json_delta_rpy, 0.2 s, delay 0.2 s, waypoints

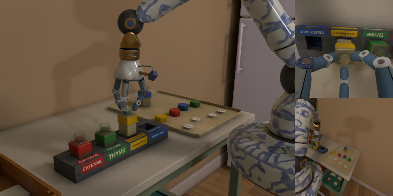R 456 294 135, 3 4 -100, 44 90 5, 30, tips 0 -22 146, 22 13 146, -18 11 147. Base. Camera -204 930 444, 64 -71 -29, -74 -67 0

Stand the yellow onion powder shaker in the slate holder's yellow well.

{"arm": {"position": {"x": 0.1, "y": 0.6, "z": -8.4}, "rotation": {"roll": -0.3, "pitch": 0.3, "yaw": 0.2}, "grip": 0.10, "thumb": {"thumb_x": 1.0, "thumb_y": 4.0, "thumb_z": -2.2}, "index": {"index_x": -12.9, "index_y": -4.2, "index_z": -5.0}, "middle": {"middle_x": 11.2, "middle_y": -2.2, "middle_z": -4.2}}, "base": {"forward": 0.8, "left": -0.7, "turn_left": 0.0}}
